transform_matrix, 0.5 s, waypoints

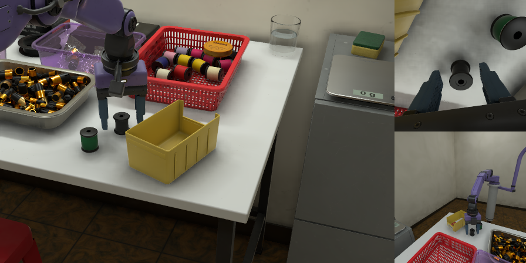R 524 428 27, 3 11 -99, -97 26 0, 60. Camera 212 -437 567, 42 74 -53, 88 -47 3
matrix: -0.254 -0.967 0.027 0.524 -0.961 0.255 0.109 0.428 -0.112 0.001 -0.994 0.027; gripper: 0.060

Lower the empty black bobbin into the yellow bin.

matrix: -0.253 -0.967 0.028 0.524 -0.961 0.255 0.109 0.429 -0.112 0.001 -0.994 0.021; gripper: 0.020
